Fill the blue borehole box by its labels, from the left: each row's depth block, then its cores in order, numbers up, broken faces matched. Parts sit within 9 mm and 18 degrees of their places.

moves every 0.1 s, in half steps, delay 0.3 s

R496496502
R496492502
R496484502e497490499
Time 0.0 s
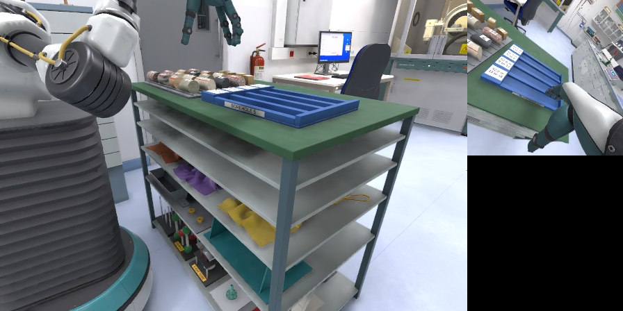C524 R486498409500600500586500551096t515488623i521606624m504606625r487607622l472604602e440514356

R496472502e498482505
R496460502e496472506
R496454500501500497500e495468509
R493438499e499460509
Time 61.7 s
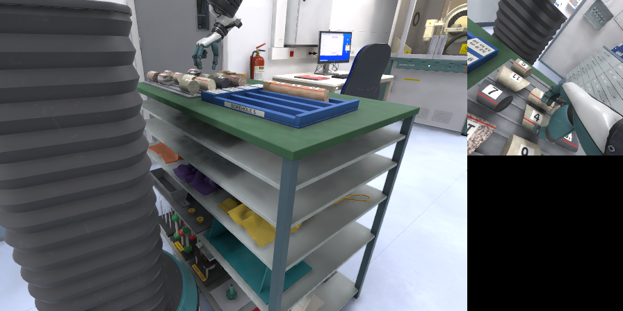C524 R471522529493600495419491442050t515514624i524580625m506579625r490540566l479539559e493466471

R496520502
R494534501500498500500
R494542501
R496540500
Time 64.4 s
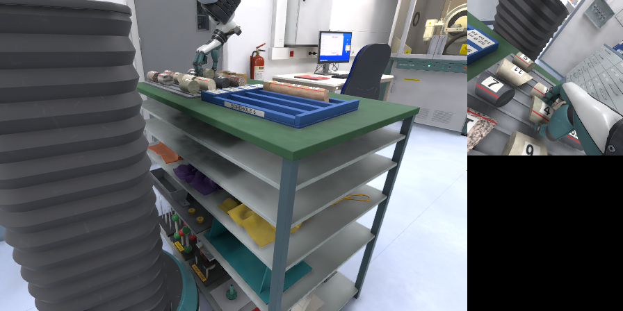C524 R471526531493600495418491443042t515519624i523576625m506576625r490540560l479540554e490469472

R495482570500582500500t502535488r500501499l500501499
R497492571500582500500
R501498569499582498500
R506500569501580497500r499501499l500501499
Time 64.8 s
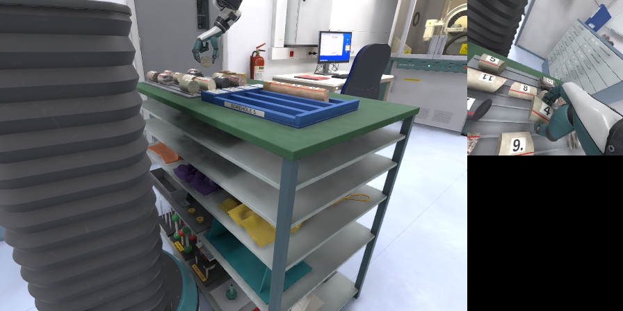C524 R470516540493600497402493481042t516519624i523576625m506576625r490541557l479540552e496461471

R511500567503580497500
R516500563503580497500
R517500556503580497500
R520498546504574498500
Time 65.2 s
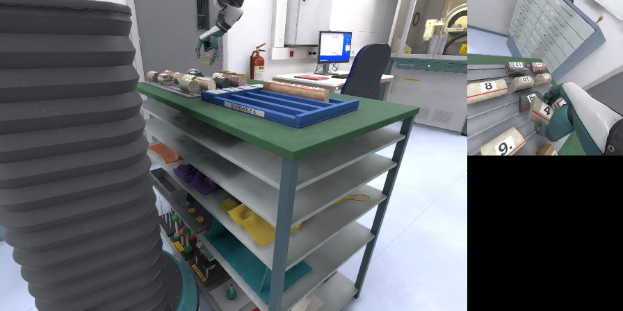C524 R470516554494600500406494534042t515519624i523575625m506576625r490542556l478541551e498459469

R522498536504570498500
R524498527504564498500
R524500516504562498500
R527500508502562499500
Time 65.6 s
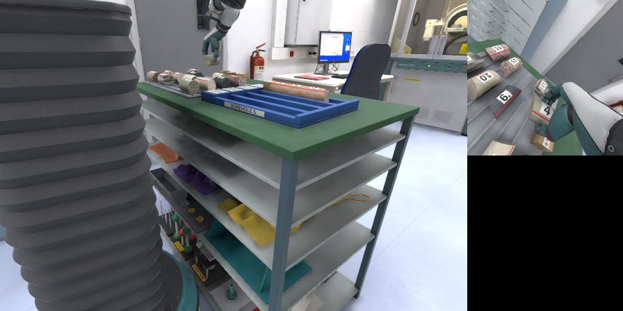C524 R473516566496600503435495576042t515519624i523575625m506576625r490542556l478542551e499461467

R525502502503558501500
R523500499504550500500
R518498497504540500500
R514496496504528498500
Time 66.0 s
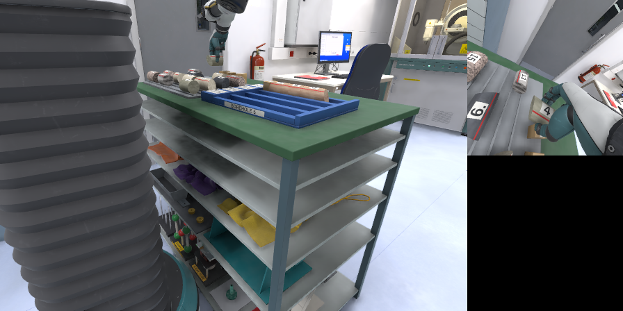C524 R479517570498600506471494596042t515519624i523575625m506576625r490542556l478542551e499464464

R507496495502518499500
hold
hold
hold
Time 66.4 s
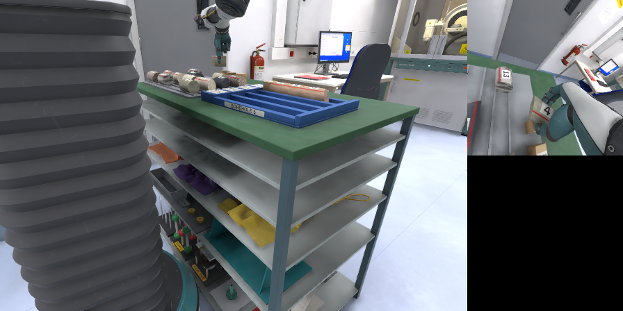C524 R483518570500600508499492600042t515519624i523575625m506576625r490542556l478542551e499466462

hold
B499500495
B498501485
B497502473
R500494496 B496502462
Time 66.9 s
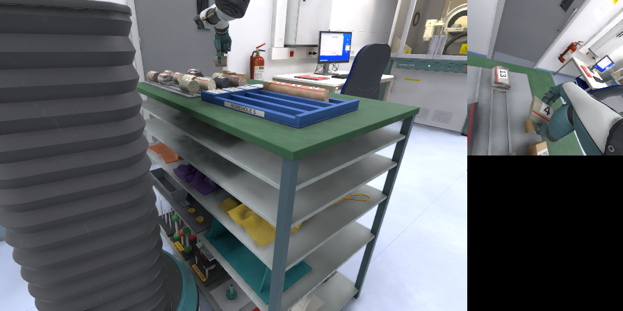C524 R483518570500600509502491600042t515519624i523575625m506576625r490542556l478542551e499467462

B494502452
B493503443
B492504435
B491504430
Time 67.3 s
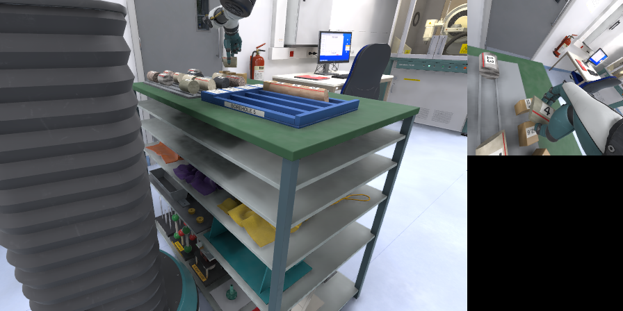C524 R498518561501600508511491599042t515519624i523575625m506576625r490542556l478542551e503467453

B491504424
B491505420
B490505418
B490505420
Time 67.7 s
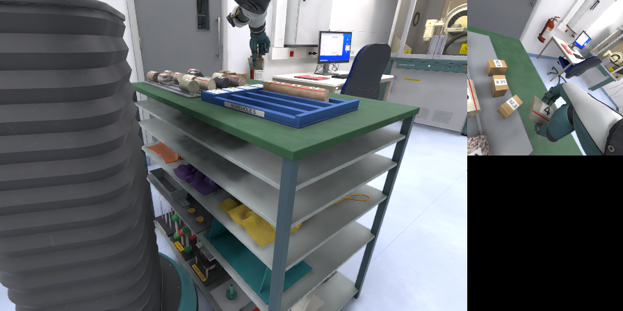C524 R528518534503600508530491595042t515519624i523575625m506576625r490542556l478542551e512467429

B491505420
B491505425
B491504429
B492503435
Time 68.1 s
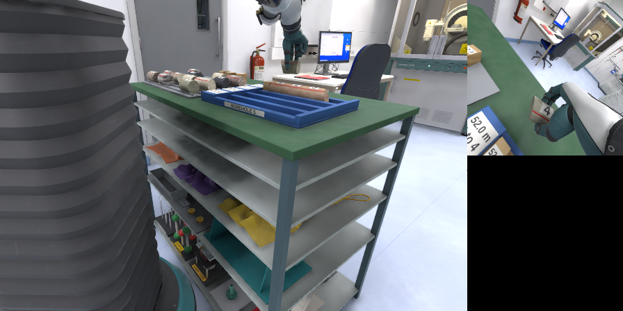C524 R556518495504600507552491585042t515519624i523575625m506576625r490542556l478542551e515467397

B494503442
B494503452
B495502462
B497501472
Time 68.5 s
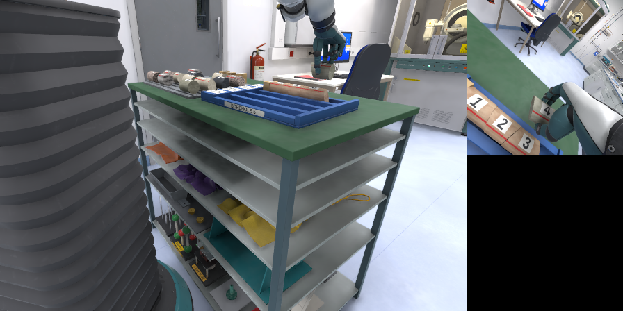C524 R572518456506600506568491573042t515518624i523575625m506576625r490542556l478542551e512467368

B498501484
hold
hold
hold
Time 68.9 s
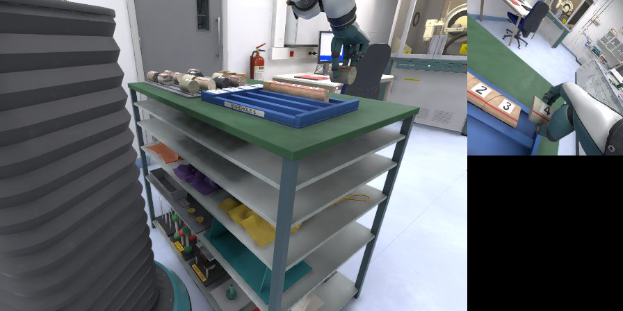C524 R577518436507600506575491565042t515518624i523575625m506576625r490542556l478542551e508467353

hold
hold
hold
R493504499
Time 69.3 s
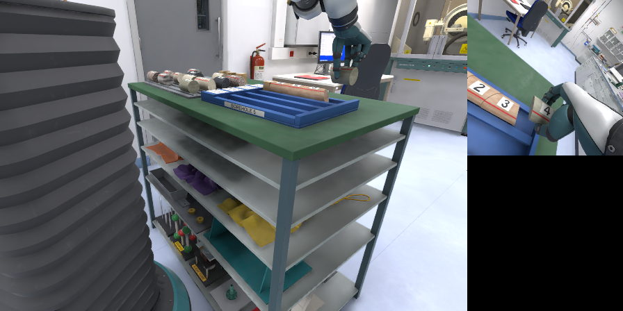C524 R578518436507600506576491565042t515518624i523575625m506576625r490542556l478542551e507467351

R489514500499502498500
R489534500
R492546501
R494550502
R494544502
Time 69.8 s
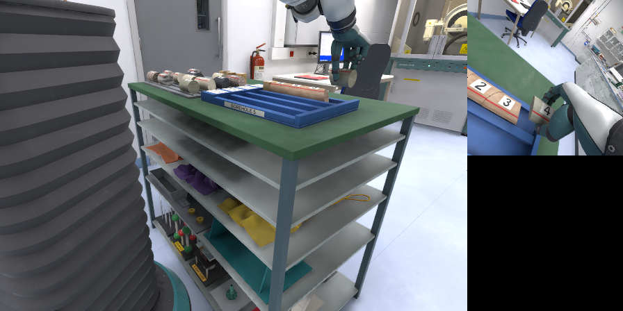C524 R577520436507600505576491565042t515518624i523575625m506576625r490542556l478542551e507469352

R496536502
R496526502
R496516502
R496508500
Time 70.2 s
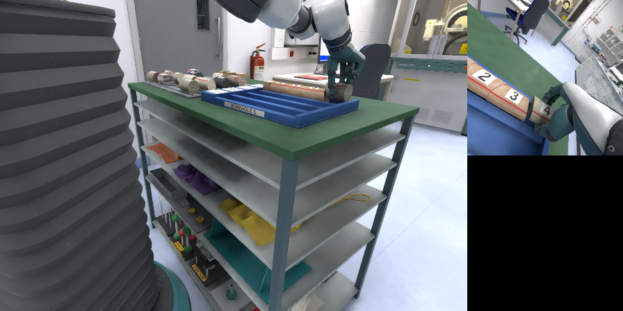C524 R576530436507600505576491564042t515518624i523575625m506576625r490542556l478542551e502477355

hold
R497496499
hold
hold
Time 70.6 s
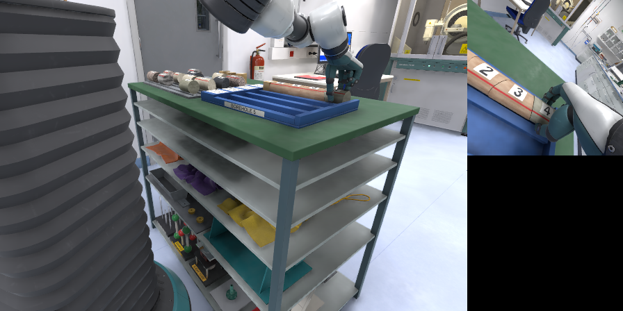C524 R576535436507600505576491564042t515518624i523575625m506576625r490542556l478542551e500480357

R497498499t501519496i500490498m500490497
Rt500499500i500499500m500499500
Rt500498500i500502500m500502500
R496498500t500496500i499504500m500504500
Rt500494500i500505500m500505500r500499502l500499501
Rt500495500i500504500r500498506l501497503
R497490499i501500500m500500499r500499505l501498505
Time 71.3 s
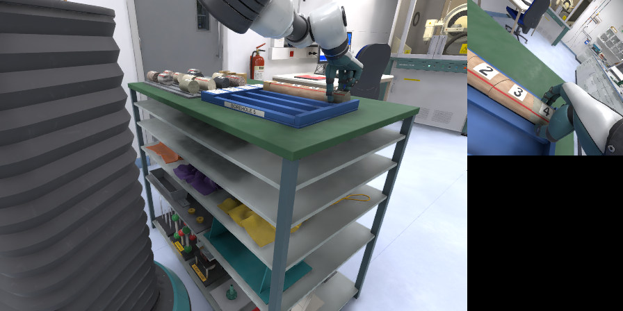C524 R576535436507600505576491564046t515516624i524578625m506578626r490542556l478542551e500480358

R497474499t501499500i500498500m500498500
R500448500500508500500t501501500i500498500r500500502l500500502
R503422503498522501500t500502500r500500502l500501503
R504420505499542503500r500500502
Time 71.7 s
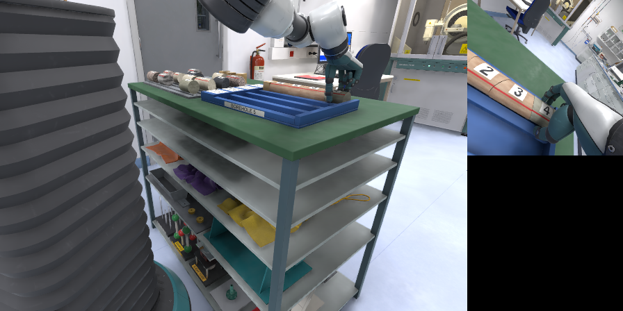C524 R576534436507600505576491564054t515512624i524581625m506581625r490541561l479539555e500480357

R505436507499562503500r500500502l500500502
R505464507500578504500t500501500r500500502
R502482506498584505500r500500502l501500501
R498494505499584507500l501500501
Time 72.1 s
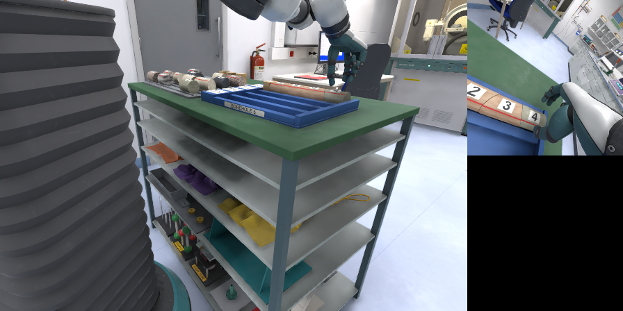C524 R577521436507600503587492549051t515513624i524580625m506579625r490541563l478540558e503476356

R495498504500584504500
R493500505500584504500l500499501
R489500505500584504500
R485500506500578504500
